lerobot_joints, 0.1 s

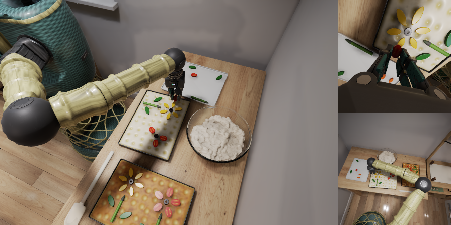R joints 115 41 64 108 -72 -71 -33, 712 -123 80, 1 9 -100, -100 -6 -1, 21. Torso joints 566. Camera 836 -698 802, -15 54 -83, 98 22 -4
{"j1.pos": 115.4, "j2.pos": 40.7, "j3.pos": 63.6, "j4.pos": 108.0, "j5.pos": -71.8, "j6.pos": -71.1, "j7.pos": -33.1, "grip.pos": 18, "t1.pos": 565.6}

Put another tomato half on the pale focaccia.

{"j1.pos": 117.4, "j2.pos": 46.4, "j3.pos": 61.2, "j4.pos": 110.3, "j5.pos": -72.7, "j6.pos": -71.5, "j7.pos": -26.5, "grip.pos": 17, "t1.pos": 566.2}
